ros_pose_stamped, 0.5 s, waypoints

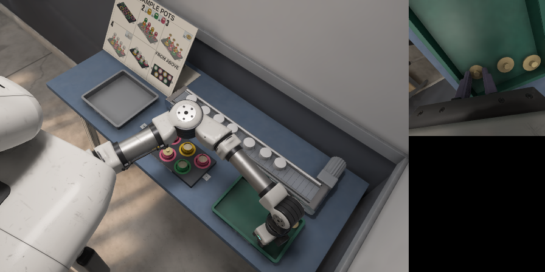R 423 -533 25, 0 1 -100, 83 -55 -1, 24. Base. Camera 39 -418 1004, 54 18 -82, 42 -91 8
pose: {position: {x: 0.4232, y: -0.5331, z: 0.0248}, orientation: {x: -0.882, y: -0.472, z: -0.003, w: 0.005}}
gripper: {position: 0.0245}
base: {forward: 0.0000, left: 0.0000, turn_left: 0.000}

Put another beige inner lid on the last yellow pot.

pose: {position: {x: 0.4232, y: -0.5331, z: 0.0275}, orientation: {x: -0.882, y: -0.472, z: -0.003, w: 0.005}}
gripper: {position: 0.0005}
